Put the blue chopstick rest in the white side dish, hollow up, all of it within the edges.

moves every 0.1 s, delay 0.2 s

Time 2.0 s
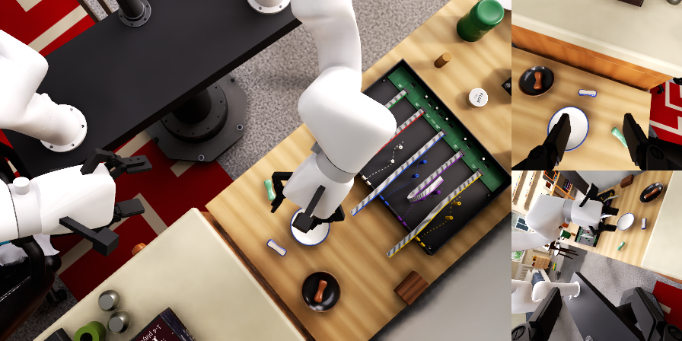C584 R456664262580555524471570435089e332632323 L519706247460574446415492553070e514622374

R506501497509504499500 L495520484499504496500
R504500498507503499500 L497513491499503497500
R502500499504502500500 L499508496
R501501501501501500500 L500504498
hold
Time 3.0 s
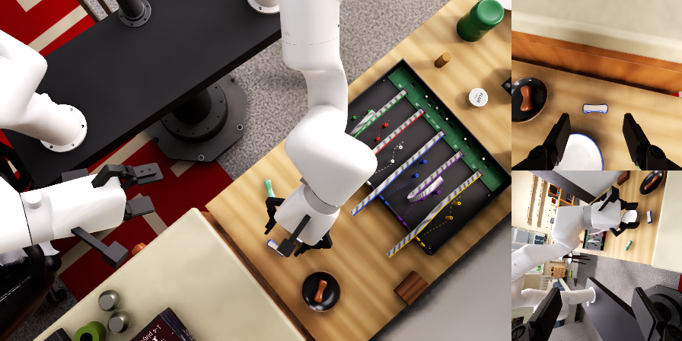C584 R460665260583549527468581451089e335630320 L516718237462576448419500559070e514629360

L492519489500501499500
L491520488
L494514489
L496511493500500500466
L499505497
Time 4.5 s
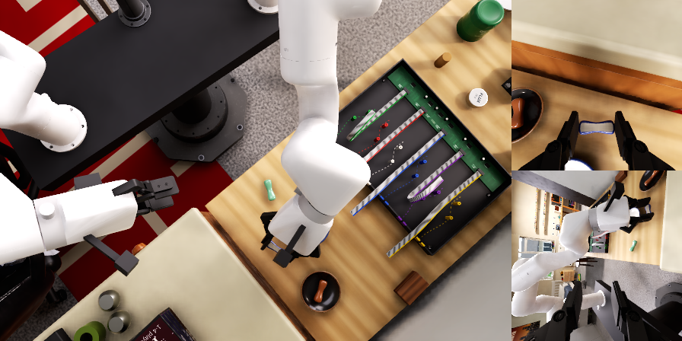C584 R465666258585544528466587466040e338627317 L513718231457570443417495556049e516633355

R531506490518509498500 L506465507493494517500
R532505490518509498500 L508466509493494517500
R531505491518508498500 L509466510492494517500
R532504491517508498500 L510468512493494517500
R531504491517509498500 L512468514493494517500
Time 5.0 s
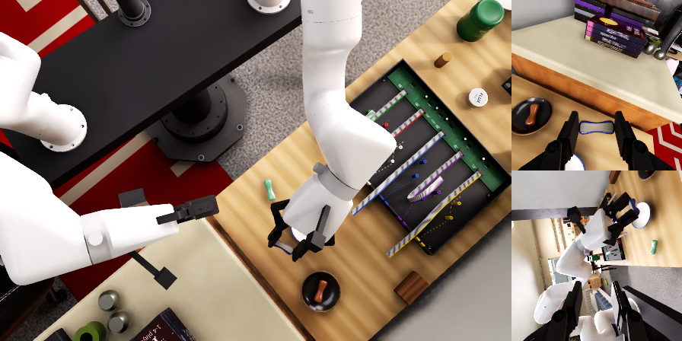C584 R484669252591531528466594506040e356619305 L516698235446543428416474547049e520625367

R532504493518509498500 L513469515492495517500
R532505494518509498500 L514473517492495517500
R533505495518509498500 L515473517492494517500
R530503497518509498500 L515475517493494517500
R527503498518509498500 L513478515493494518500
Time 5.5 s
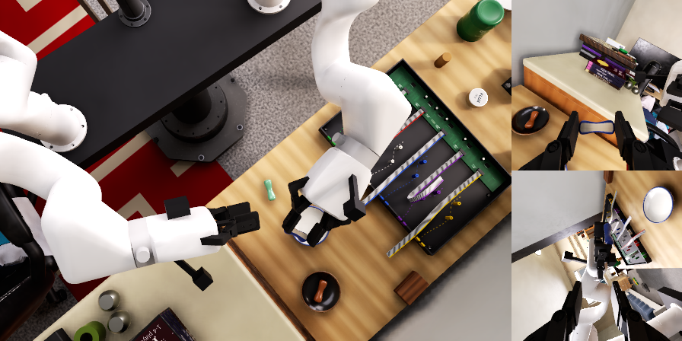C584 R499671249595522523471588538040e369617301 L522683243445518418421457544049e520622376

R524502499518509498500 L513482514492494518500
R521502500517508498500 L512485513492495516500
R516501499515507498500 L510489511493495514500
R512502501512506499500 L507491508495496512500
R508501501508504499500 L503495505497497508500
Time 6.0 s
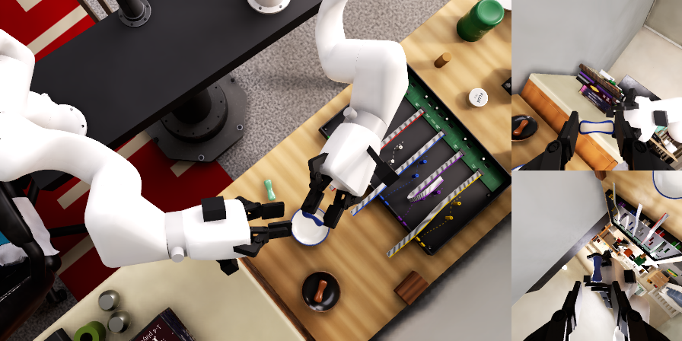C584 R513672248598512513482569570040e382617299 L530672251455488412433439542049e518619383

R505499500504502499500 L503497502498498504500
L501499501499500502500
R500500500500501500500 L500500500
hold
hold
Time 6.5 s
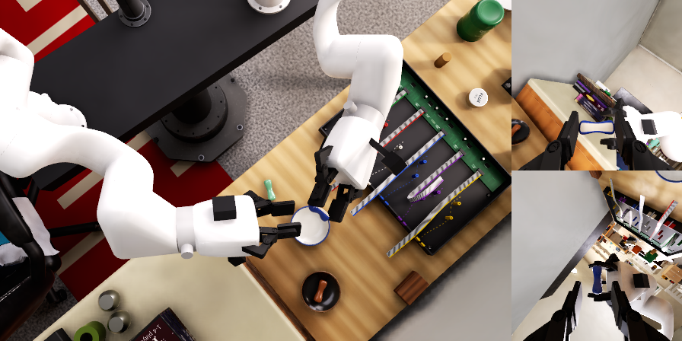C584 R516672248599511510485564576040e384617299 L531670253458481411437435543049e518619384

R509501501
R517502502
R522504504500499501500
R520502501
R516502501
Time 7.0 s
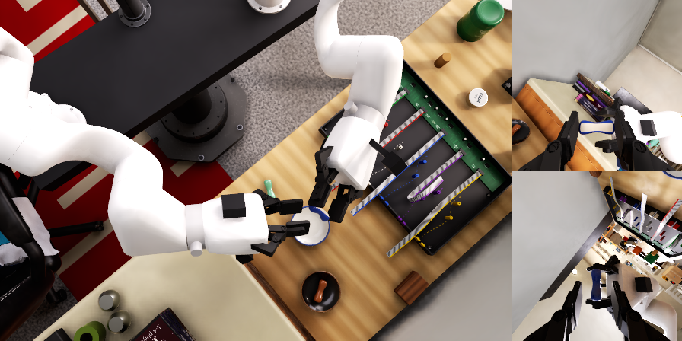C584 R521673249599511510485563576040e389618299 L531670253458481411437435543049e518619384

R509502502500500500460
R504500500
hold
hold
hold
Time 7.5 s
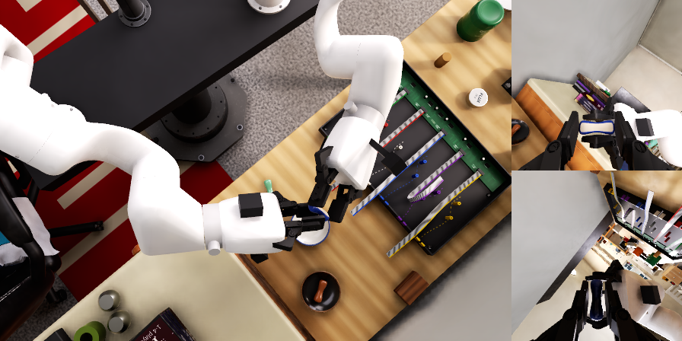C584 R526674249599511510485563576014e393619298 L531670253458481411437435543049e518619384

L500500500500500500511
hold
R500500500
hold
R499500499 L501501503501500500529
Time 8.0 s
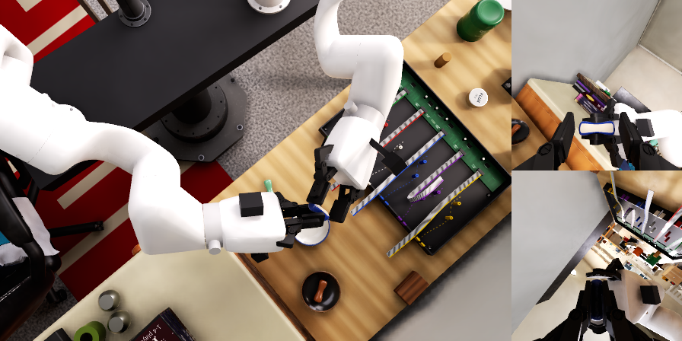C584 R526674250599511510485563576013e393619298 L531670253458481411437435543060e518619384

R497500499498499500500 L504502508502500499500
R495501499495498502500 L507503515505500497500
R494503498491497504500 L509504520510500495500
R495505498488495505500 L509505522514500493500
R497509497485494506500 L509505523517500492500
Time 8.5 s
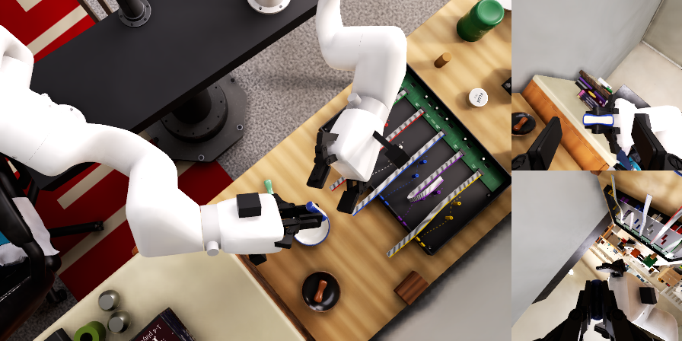C584 R525675249598515512481568571013e392619298 L533672258458490410435434538089e515618389

R500513497484493507500 L508505524518500491500
R502514498484493507500 L507503524518500491500
R504514497484494507500 L507504524519500491500
R504514498484494507500 L505501524519500491500
R505514499483493507500 L504501525518500491500
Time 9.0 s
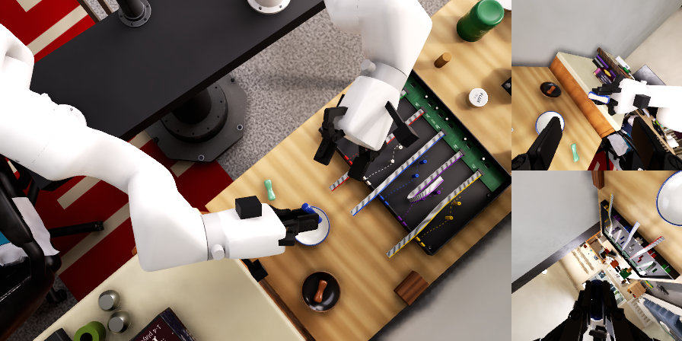C584 R524680248594529517467581548013e394620298 L537674270459522412426435518089e508616401

R505515498483493507500 L503500526518500491500
R505514498484494506500 L502500524519500491500
R505513498484494506500 L499499522519501491500
R505514499484493507500 L498499519517501492500
R505515499483493507500 L498498516515501493500
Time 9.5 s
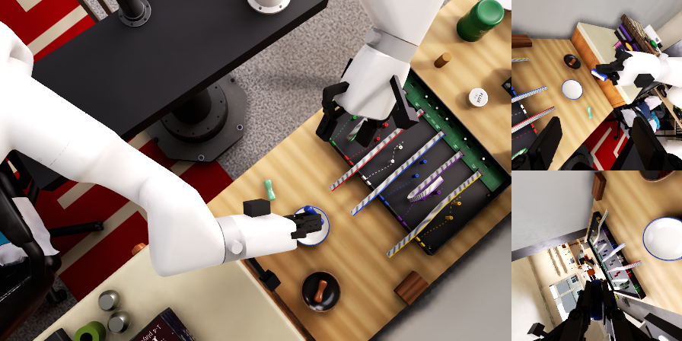C584 R527688247588545516453587517013e400621297 L539674283465556425416445498089e499618412

R504514498483494507500e511504505 L498497511512500494500
R504515497483494507500e511504506 L499499508508500496500
R504514498484494507500e510504505 L499499504504501498500
R503515498484494507500 L499500501502501500500
R504514499484493506500
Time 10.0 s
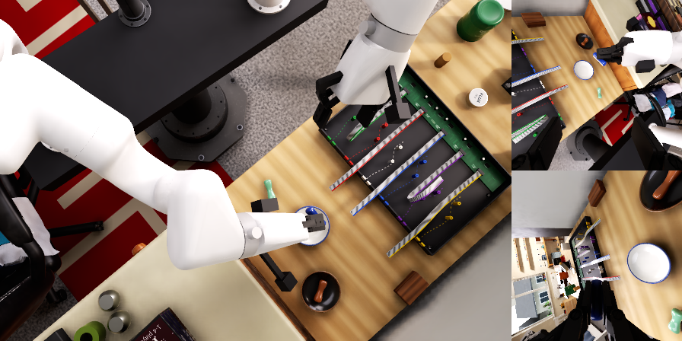C584 R529696246578561510441578480013e407624299 L538673290472574439411456487089e494619414

R503514498483493506500
R503515498483494507500
R503514498483494507500
R503515499484494507500
R502514499484494506500
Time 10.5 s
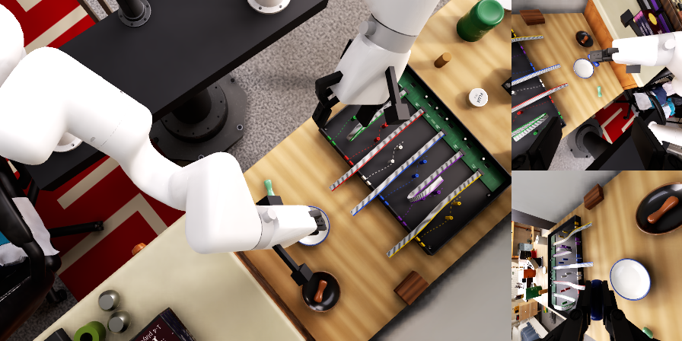C584 R531704245570572498437560451013e412627302 L538673290471574439411456487089e494619414

R502515499483493507500
R502515499483493507500
R501514499484494506500
R500515499484494506500
R501514499483494507500
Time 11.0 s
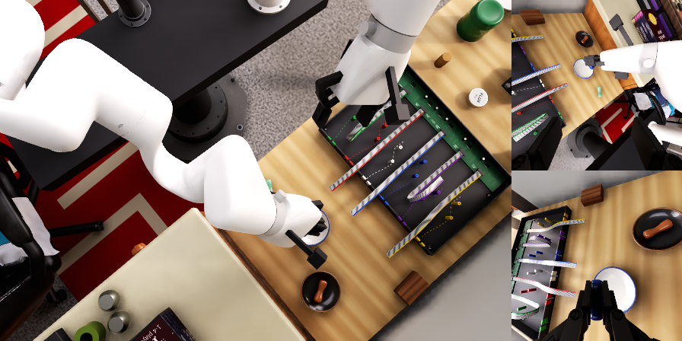C584 R532711244562577485439537430013e416629305 L538673290471574439411456488089e494619414

R501513498483494507500
R501510499485494506500
R500509499488495505500
R500506500491496503500
R499504500495498502500
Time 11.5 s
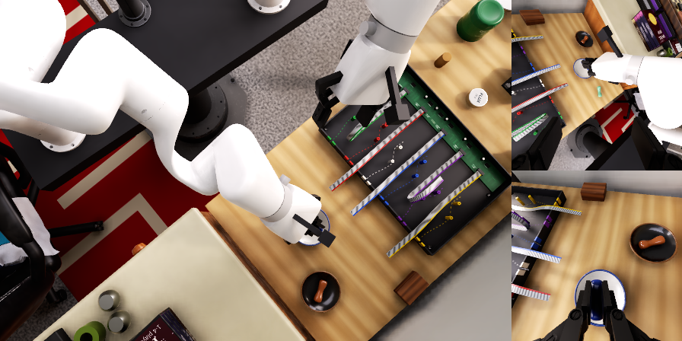C584 R533718243556577468446505416013e422634311 L538673290471574439411456488089e494619414

hold
R500500500499500500500
hold
hold
hold
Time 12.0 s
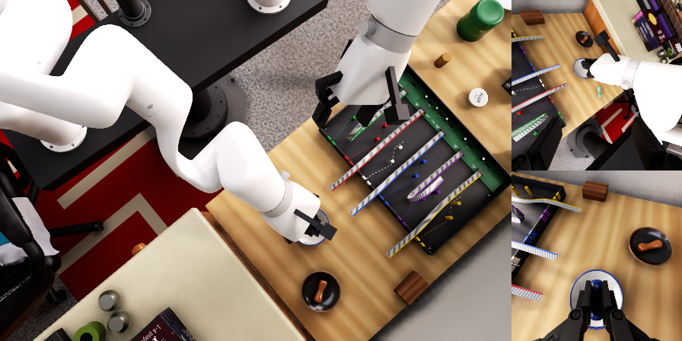C584 R532719243555576465447500415013e423635313 L538673290471574439411456488089e494619414

R500507500
R501514500
R501517500
R501512500e506505498
R500508500
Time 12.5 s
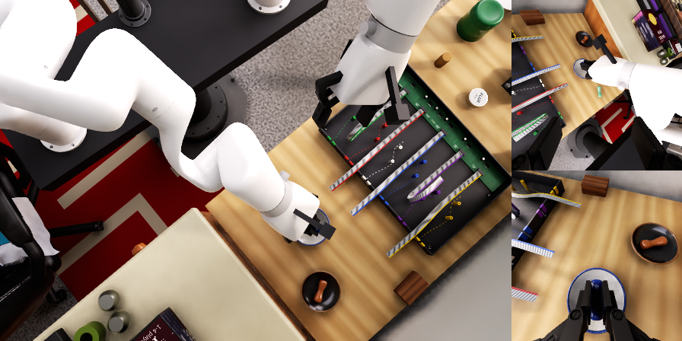C584 R533723243555576466447500415013e424636312 L538673290471574439411456488089e494619414

R500505500500500500523
R500502499
R500501500
hold
hold
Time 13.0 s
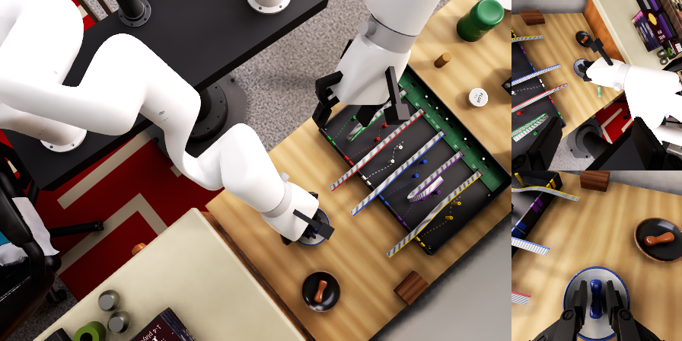C584 R533726243555576466447500415034e426637311 L538673290471574439411456488089e494619414

hold
R498484501
R496466502500500500540
R496449503500500499540
R493452503501500501540
R495459503500500501538
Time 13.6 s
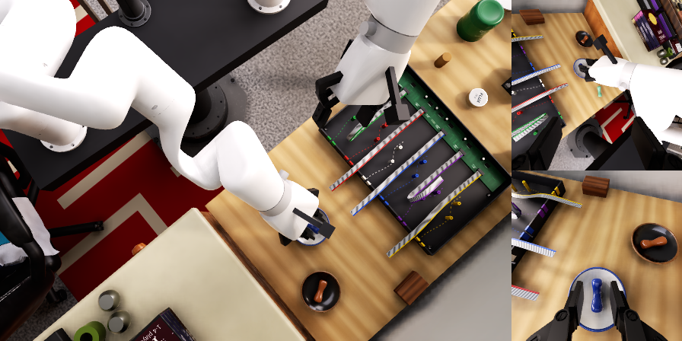C584 R532719244556575465447500415038e423634313 L538673290471574439411456488089e494619414

R497474501
R499490502
R500495500
hold
hold
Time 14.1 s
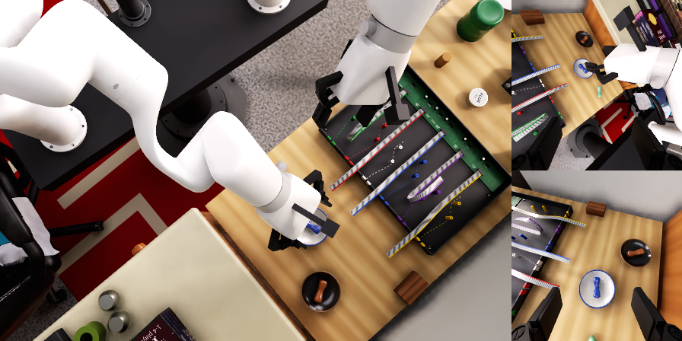C584 R530701245555576465447500415089e414629317 L538673290471574439411456488089e494619414

hold
hold
hold
hold
hold
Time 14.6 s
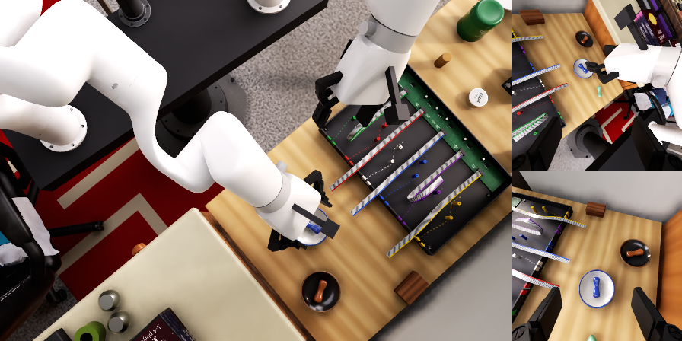C584 R530701245555576465447500415089e414629317 L538673290471574439411456488089e494619414

hold
hold
hold
hold
hold
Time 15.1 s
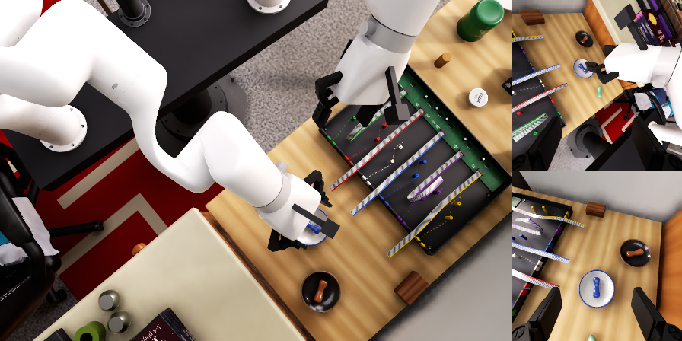C584 R530701245555576465447500415089e414629317 L538673290471574439411456488089e494619414

done
